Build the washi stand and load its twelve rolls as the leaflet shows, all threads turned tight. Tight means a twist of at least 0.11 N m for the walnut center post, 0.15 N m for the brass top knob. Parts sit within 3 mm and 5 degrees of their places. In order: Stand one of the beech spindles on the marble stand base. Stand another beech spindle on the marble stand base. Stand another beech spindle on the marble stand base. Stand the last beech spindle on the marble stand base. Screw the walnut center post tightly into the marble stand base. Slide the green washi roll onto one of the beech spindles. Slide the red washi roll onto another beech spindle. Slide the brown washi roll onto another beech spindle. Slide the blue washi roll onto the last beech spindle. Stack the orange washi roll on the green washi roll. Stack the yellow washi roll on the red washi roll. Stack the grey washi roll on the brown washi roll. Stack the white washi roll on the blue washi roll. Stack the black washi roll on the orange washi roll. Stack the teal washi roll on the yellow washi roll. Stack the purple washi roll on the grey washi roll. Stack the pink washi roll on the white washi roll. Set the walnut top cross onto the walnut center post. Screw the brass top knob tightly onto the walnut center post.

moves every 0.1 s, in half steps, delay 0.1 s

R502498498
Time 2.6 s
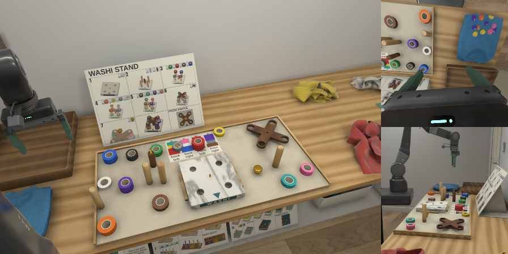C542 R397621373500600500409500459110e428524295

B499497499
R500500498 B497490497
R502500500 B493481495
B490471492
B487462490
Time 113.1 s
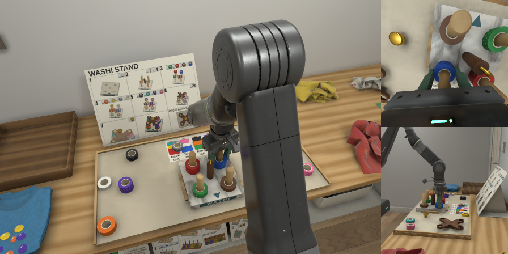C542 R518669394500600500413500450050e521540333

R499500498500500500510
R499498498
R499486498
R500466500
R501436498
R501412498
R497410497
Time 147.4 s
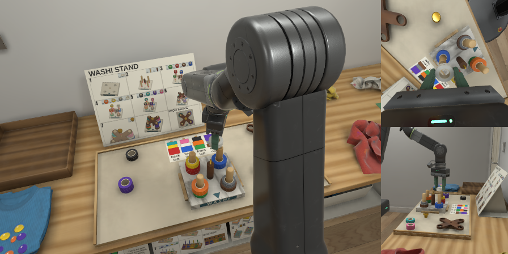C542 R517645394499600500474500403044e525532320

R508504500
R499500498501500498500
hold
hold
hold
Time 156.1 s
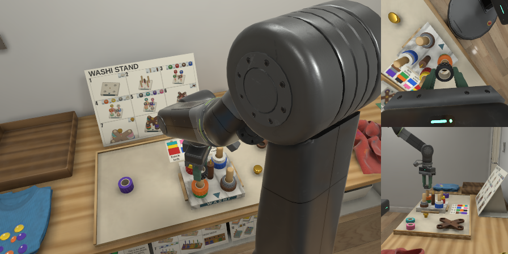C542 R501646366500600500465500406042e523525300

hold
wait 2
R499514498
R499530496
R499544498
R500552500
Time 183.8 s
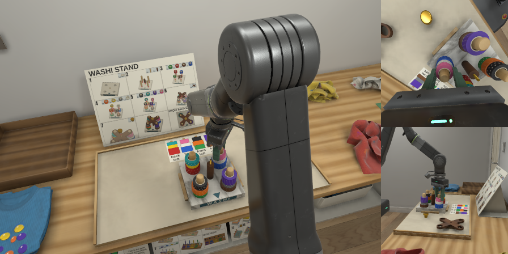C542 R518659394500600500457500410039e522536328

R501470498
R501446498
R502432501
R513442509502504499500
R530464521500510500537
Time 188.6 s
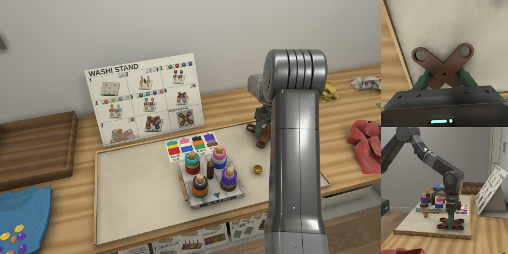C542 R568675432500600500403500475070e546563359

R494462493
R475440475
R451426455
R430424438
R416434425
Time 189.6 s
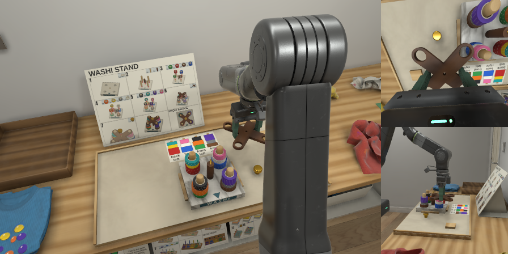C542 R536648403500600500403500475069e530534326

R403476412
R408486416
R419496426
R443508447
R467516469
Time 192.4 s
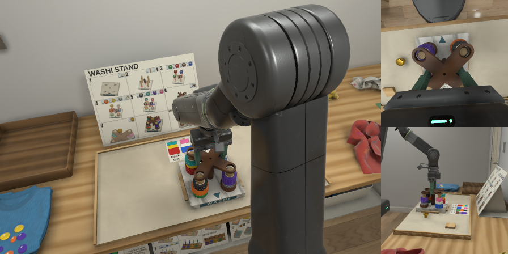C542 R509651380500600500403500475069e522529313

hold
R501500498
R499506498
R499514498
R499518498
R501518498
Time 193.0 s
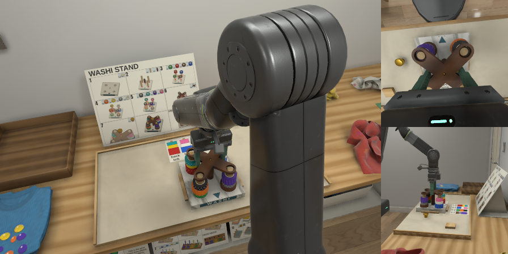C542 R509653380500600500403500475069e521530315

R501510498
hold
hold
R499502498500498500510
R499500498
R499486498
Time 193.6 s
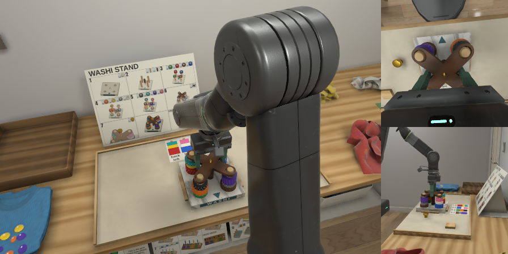C542 R509655380500600500403500474069e521531316

R501468498
R512450499502492499500
R525444502500480500500
R545458507500458500500
R561478513500434500466
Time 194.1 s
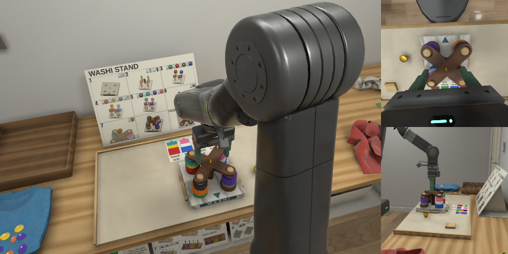C542 R513645380500600500407500464079e526527309

R570498515500422500500
R572510514500416500500
R571520513500416500500
R569528513502416499500
R569536511501418498500
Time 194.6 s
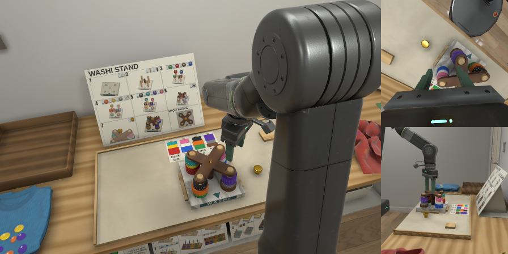C542 R532646384499600500456500410045e532528314

R567544512501420498500
R563556513499428498500
R556564510500438500500
R539560506502458499500
R521550503502480499500
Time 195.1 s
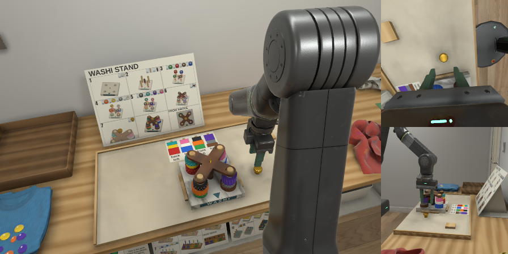C542 R549661388499600500520500402045e537535327

R508528500
R502510499
hold
R499500498
hold
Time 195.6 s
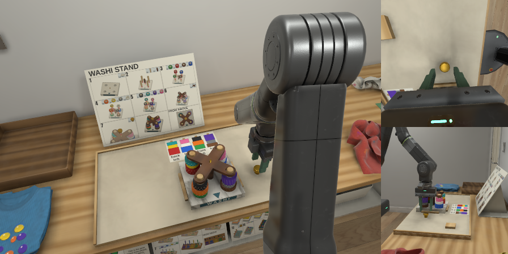C542 R551667388500600500525500403045e537537331

hold
hold
R501514498
R503530497
R504536499
R501530498
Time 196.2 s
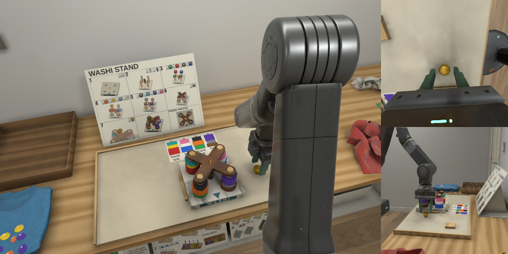C542 R551672388500600500525500403045e537539334

R499518498
hold
hold
R499498498500498500474
hold
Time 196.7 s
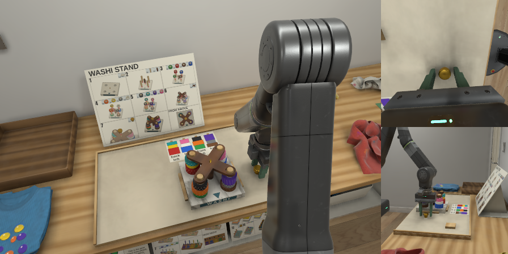C542 R551675388500600500526500403045e537540336

hold
hold
hold
hold
R495486497
R488470495499496498500
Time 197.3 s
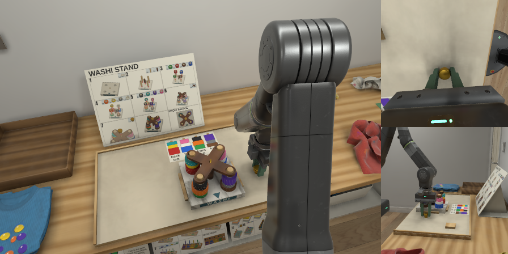C542 R551674388500600500526500403029e537540336

R475450492499478498500
R460436490500460500500
R447430487500446500500
R441432486500438500500
R438436485500434500500
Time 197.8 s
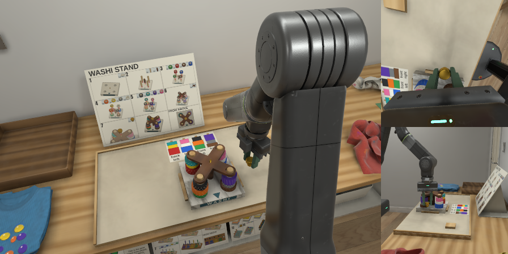C542 R539658386501600500561500421029e532532322

R438440485499430502500
R438442485499428502500
R436444485500428500500
R434448486500428500500
R436454485500428500500
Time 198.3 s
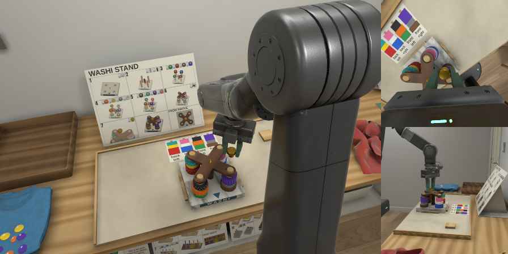C542 R522642382501600500597500476029e528527309

R441464486500434500500
R447474487501444502500
R463492491499464502500
R478506495498482501500
R491508496
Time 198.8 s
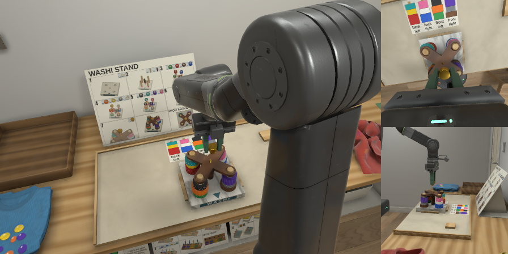C542 R510638380500600500598500519029e525526306

hold
hold
hold
hold
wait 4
R500514500
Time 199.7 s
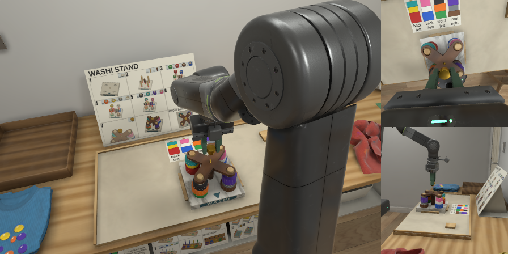C542 R510638380500600500598500520029e525526306

R501530502
R501536502
R501530502502500501500
R502522499
R501514498
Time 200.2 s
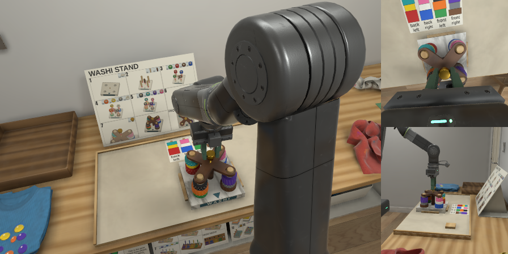C542 R510647380500600500598500520029e523528311

R499506498
hold
hold
R501502498
R501506498500508500500
R502504499500550500500
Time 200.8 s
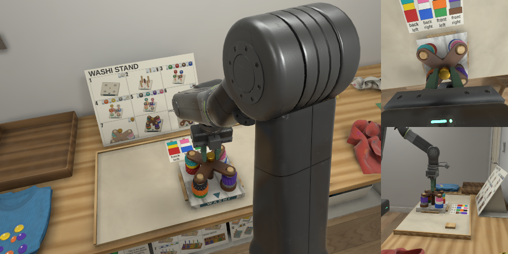C542 R510648380500600500598500519029e523528311

R502502499500594500500
R501502498500616500500
R501502498500620500500
R501502498500620500500
R501502498498620501500
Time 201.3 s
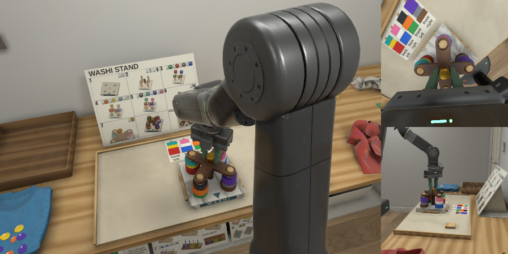C542 R510648380500600501575501434029e523528311

R501502498498620501500
R499504498500622500500
R499504498500622500500
R499504498500620500500
R499502498500620500500
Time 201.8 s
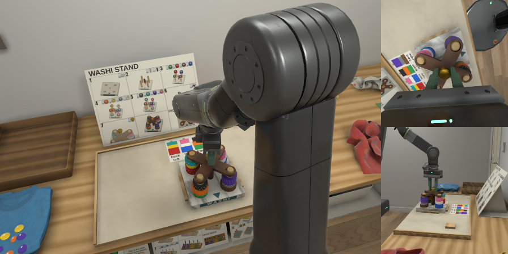C542 R510648380500600500474500404029e523528311

R499502498501622502500
R499502498501622502500
R499502498500620500500
R498504499500620500500
R498504499501620502500
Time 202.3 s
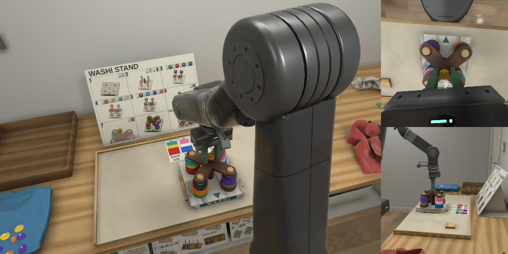C542 R510648380501600500402501482029e523528311

R500502500501622502500
R500502500501622502500
R498502501501620502500
R500502500501620502500
R500502500501622502500
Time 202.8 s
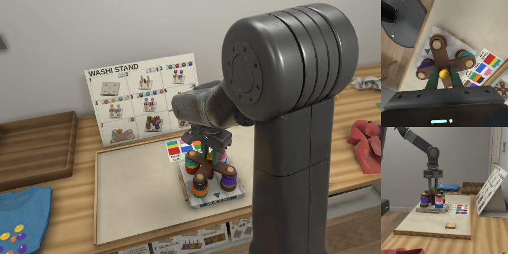C542 R509648380500600500441500580029e522529312

R500504500501622502500
R500504500500620500500
R500504500500620500500
R500502500502622499500
R502502499502614499500
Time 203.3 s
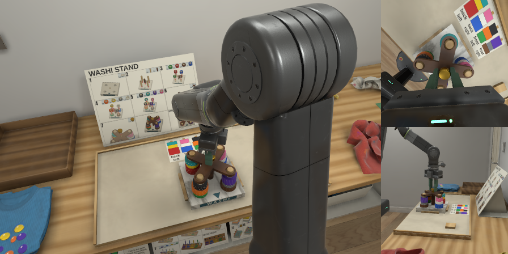C542 R509648380500600500547500588029e522529312

R502502499500570500500
R502502499500526500500
hold
hold
R500504500502500499510
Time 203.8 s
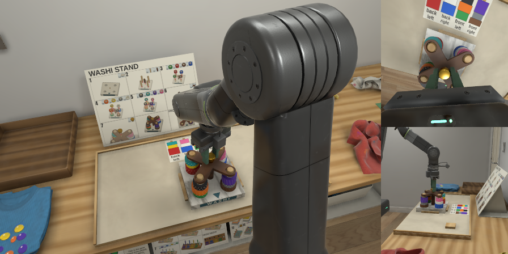C542 R509648380500600500579500561029e523529312

hold
hold
hold
R501498498500492500500
R501498496500452500500
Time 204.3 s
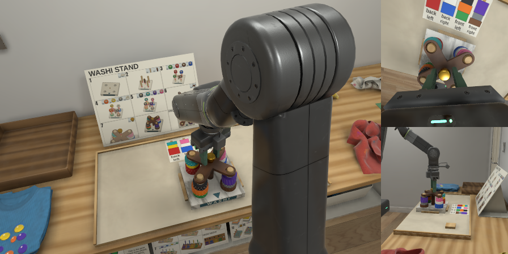C542 R509649380500600500578500563039e522529312

R501498496500410500500
R501498498500388500500
R502498499500384500500
R502500499500384500500
R501500498500384500500
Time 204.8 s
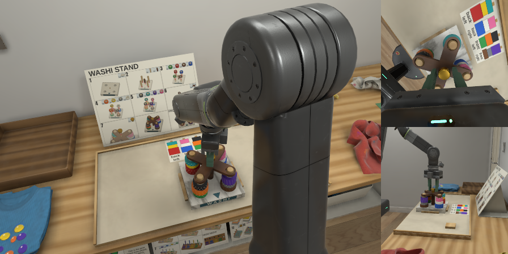C542 R510649380500600500491500600039e523529312

R499500498500384500500
R499498498500384500500
R501498498500384500500
R501498498500384500500
R501500498500384500500
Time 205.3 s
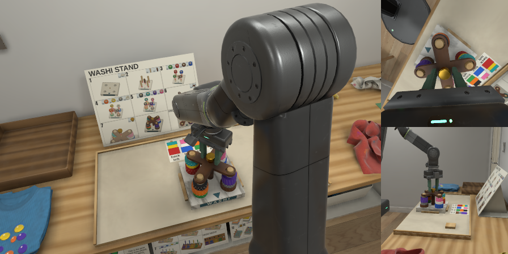C542 R510649380500600500408500538039e523529312

R500500500500384500500
R500498500500384500500
R499498498500384500500
R501498498500384500500
R501500498500386500500
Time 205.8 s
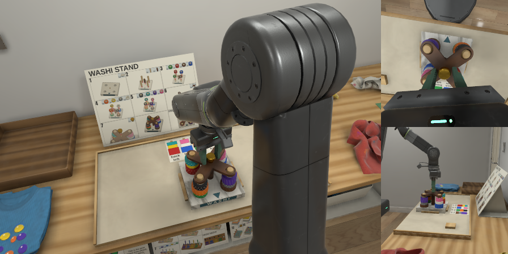C542 R509649380500600500423500436039e522529312

R501500498500386500500
R499500498500384500500
R500498500500384500500
R502498499500384500500
R501498498500384500500
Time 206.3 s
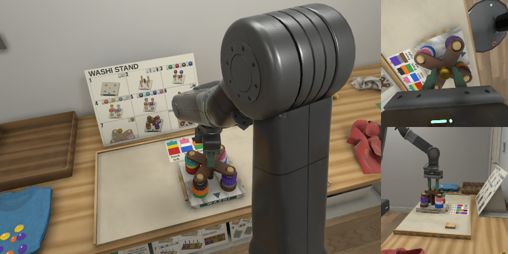C542 R510649380500600500521500402039e522529312

R501500498501390502500
R499500498501416502500
R499498498502448499481
R499498498502476499500
hold
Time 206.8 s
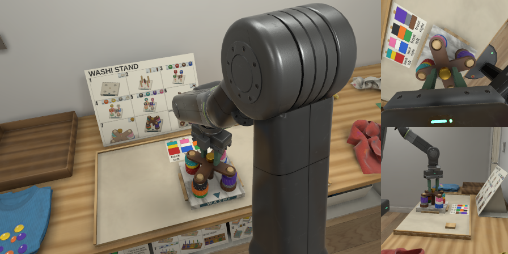C542 R509649380500600500577500436029e522529312

R502500499500500500500
R502500499500508500500
R502500499500550500500
R500500500500596500500
R500500500500616500500
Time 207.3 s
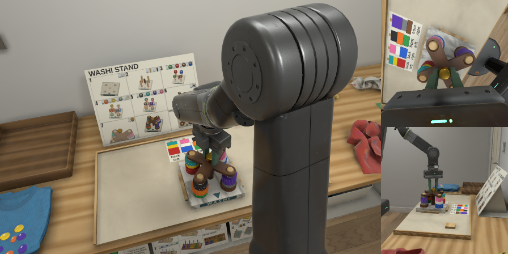C542 R509649380500600500549500413029e522529312

R502500499500618500500
R502500499500618500500
R502500499500620500500
R502500499500620500500
R501500498500620500500
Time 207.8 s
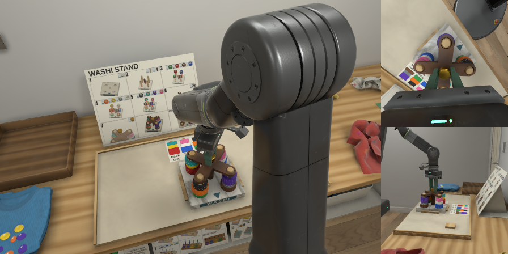C542 R510649380500600500443500418029e522529312

R501500498500620500500
R501500498501618502500
R501500498501618502500
R499500498500620500500
R499500498500620500500
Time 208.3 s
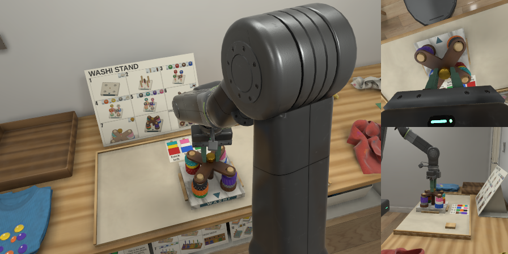C542 R510649380500600500401500516029e522529312

R499500498501620502500
R499500498501620502500
R499500498500620500500
R499500498500618500500
R499500498501618502500
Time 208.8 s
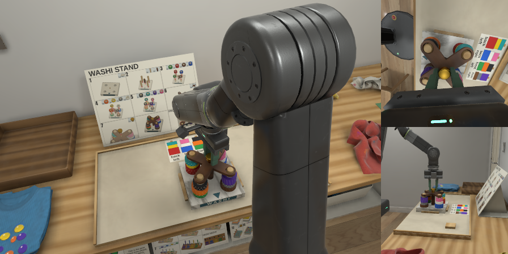C542 R510649380500600500471500596029e522529312

R499500498502620501500
R499500498502620499500
R498500501500620500500
R498500501500612500500
R500500500502570499500
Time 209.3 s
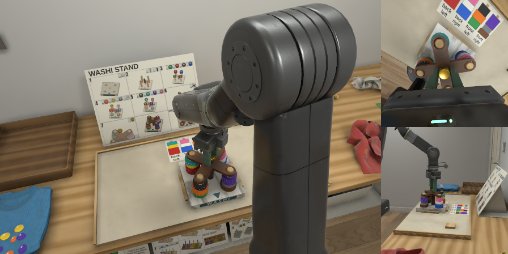C542 R510649380500600499572500569029e522529312

hold
hold
hold
R500500500500500500510
hold
R500500500502500499500
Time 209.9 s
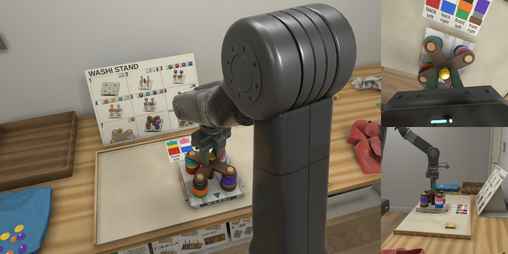C542 R510649380500600499579500561037e522529312

hold
R499498498500474500500
R499498498500428500500
R501498498500396500500
R501498498500386500500
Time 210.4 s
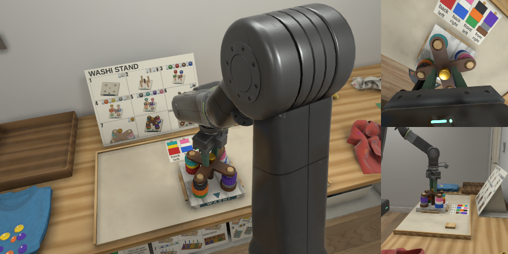C542 R509649380500600500544500590039e522529312

R502500499500384500500
R500500500500384500500
R499498498500384500500
R501498498500384500500
R501500498500384500500
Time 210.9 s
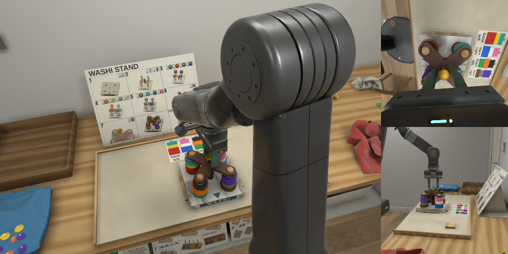C542 R510649380500600500441500581039e522529312

R502500499500384500500
R499498498500384500500
R499498498500384500500
R499498498500384500500
R502500499500384500500
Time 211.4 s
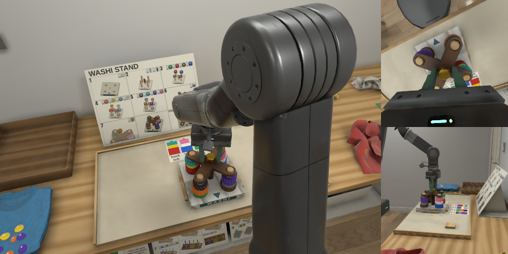C542 R509649380500600500401500485039e522529312

R502500499500384500500
R501498498500384500500
R499498498500384500500
R499498498500384500500
R501500498502384499500
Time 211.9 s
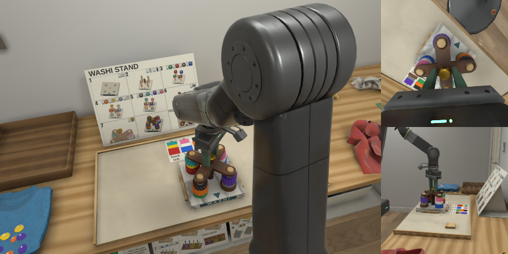C542 R509649380500600500468500405039e522529312

R501500498502384499500
R501498498500384500500
R500498500500384500500
R500500500500402500500
R499500498500434500500
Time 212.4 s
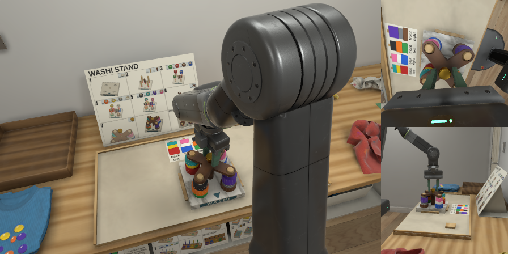C542 R509649380500600500565500424039e522529312

R501498498500464500481
hold
hold
hold
hold
